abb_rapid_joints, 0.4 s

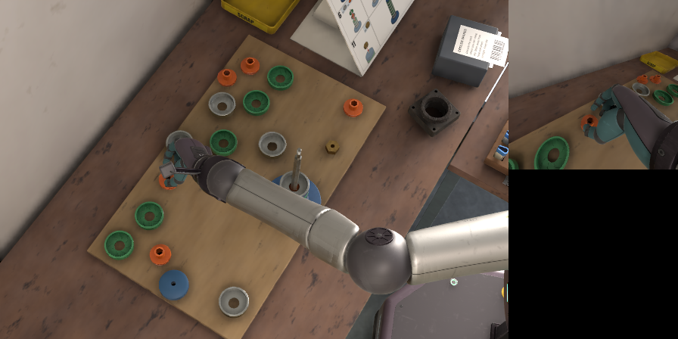R joints -21 91 -56 55 49 18 70, 804 -99 57, 47 16 -87, 32 -95 0, 19, tips 15 23 124, 15 71 126, 6 43 74, -10 40 66, -22 39 60. Torso joints 786. Camera 515 514 1500, 7 -41 -91, -98 -20 1
MoveAbsJ [-20.6,91.0,-56.0,54.9,49.0,17.5,69.5], vmax, fine, tool0;
g_MoveTo 18.6;
Set_thumb [15.3,23.5,123.9];
Set_index [15.1,70.7,125.5];
Set_middle [6.3,43.4,74.2];
Set_ring [-9.8,40.0,66.0];
Set_little [-21.5,39.2,59.7];
Set_torso [785.5];

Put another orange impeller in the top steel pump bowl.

MoveAbsJ [-20.4,92.3,-56.3,54.0,49.1,17.2,70.4], vmax, fine, tool0;
g_MoveTo 12.2;
Set_thumb [15.3,27.5,124.9];
Set_index [15.1,65.7,125.5];
Set_middle [6.5,43.4,74.2];
Set_ring [-9.8,40.0,66.1];
Set_little [-21.3,39.3,59.8];
